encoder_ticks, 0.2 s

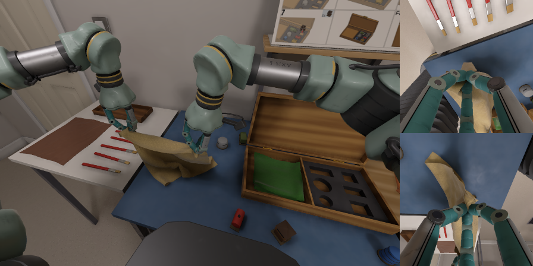R joints 105 3 -85 92 -106 101 88, 425 118 197, 0 19 -98, -88 47 9, 0, tips 0 -6 147, 7 7 147, -4 4 147. L joints 119 61 -104 106 -115 120 13, 445 355 203, 1 0 -100, 99 17 1, 0, tips 0 6 148, 6 -3 148, -10 -4 147. Torso joints 260. Base. Head 15 40. Camera 108 24 525, 74 20 -65, 26 -97 0
3241,2082,1076,3100,836,3191,3053,0,0,-6,147,7,7,147,-4,4,147,3403,2742,864,3249,739,3413,2192,0,0,6,148,6,-3,148,-10,-4,147,260,0,0,2048,2218,2502

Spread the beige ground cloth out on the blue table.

3280,2079,1086,3123,856,3229,3067,14,0,12,137,-12,-7,132,15,-9,132,3449,2772,870,3311,746,3464,2201,17,0,-14,136,-17,10,131,14,9,131,260,0,0,2048,2218,2502
